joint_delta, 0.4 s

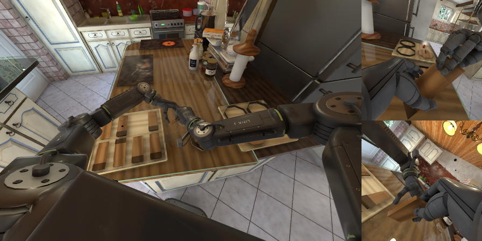R joints 93 12 -118 116 -2 -56 109, 455 143 181, 38 38 -84, 61 58 54, 3, tips 11 28 104, 19 42 106, 5 45 105, -8 34 50, -18 33 45. L joints 44 47 -50 77 124 -74 -18, 480 168 138, -60 -58 -55, -69 72 0, 63, tips 13 -1 105, 17 -77 106, 3 -76 105, -10 -78 102, -23 -75 91. Torso joints 868. Base. Head 18 52. Camera 126 25 611, 58 19 -79, 31 -95 0

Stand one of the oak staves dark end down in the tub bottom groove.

R500500500500500499500497t503514496i499497498m500496498r500501498l500501498 L529499484470515483491505t500503500i500497500m500497500r500497500l500494498 B500500500 E500500
